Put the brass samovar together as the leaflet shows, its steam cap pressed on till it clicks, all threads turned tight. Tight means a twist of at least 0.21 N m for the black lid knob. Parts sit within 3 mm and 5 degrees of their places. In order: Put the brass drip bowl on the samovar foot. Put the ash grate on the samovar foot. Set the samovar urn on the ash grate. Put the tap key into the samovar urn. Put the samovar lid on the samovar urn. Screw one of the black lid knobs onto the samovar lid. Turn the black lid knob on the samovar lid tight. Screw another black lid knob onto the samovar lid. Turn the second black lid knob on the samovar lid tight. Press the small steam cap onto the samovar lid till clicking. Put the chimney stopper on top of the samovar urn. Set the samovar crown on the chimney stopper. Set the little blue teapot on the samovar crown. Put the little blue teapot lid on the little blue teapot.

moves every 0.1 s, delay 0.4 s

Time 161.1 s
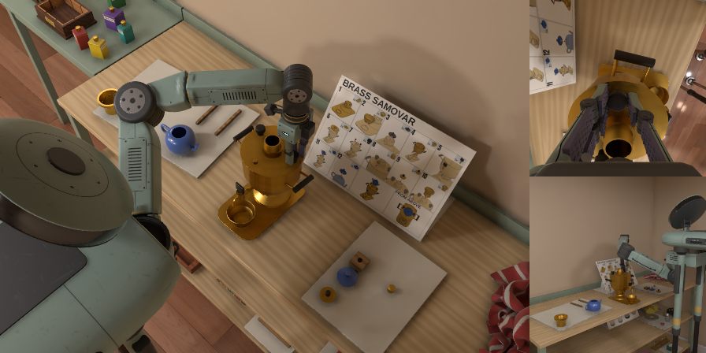C554 R520769462500600500444500417025e430721459

R500501501500553500500
R500501501500555499500
R500501501500556499500
R500501500500556500500
R500501500500556500500e502511504
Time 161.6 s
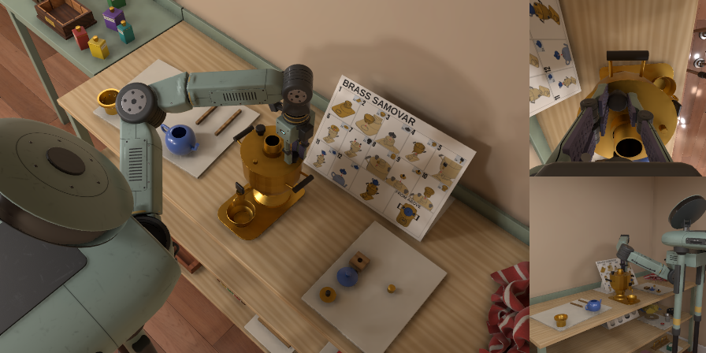C554 R520769462500600500415500448025e431726462

R499501501500556499500e500505502
R499501501500555499500e499505502
R499501501500555500500e499500500
R500501501500555500500
R499501501500556500500e498498499
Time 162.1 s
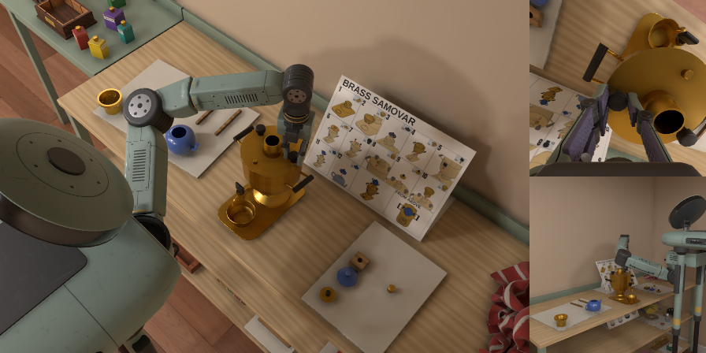C554 R520769462500600500411500546025e433732464

R499501501500556500500
R499501501500556500500e498499500
R499501501500556500500e499499500
R499501501501556500500e500501500
R499501501501555500500e499499499
